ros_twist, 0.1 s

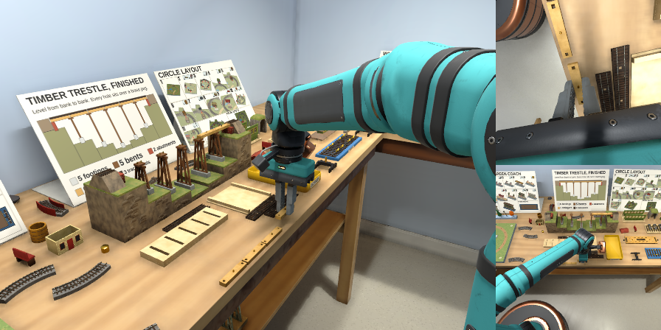R 597 106 37, 0 0 -100, 59 80 0, 13. Base. Camera -134 241 445, 92 -6 -38, -7 -100 -1

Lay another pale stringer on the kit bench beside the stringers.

twist: {linear: {x: -0.004, y: -0.002, z: -0.048}, angular: {x: 0.00, y: 0.00, z: 0.00}}
gripper: {position: 0.009}
cmd_vel: {linear: {x: 0.000, y: 0.000}, angular: {z: 0.00}}
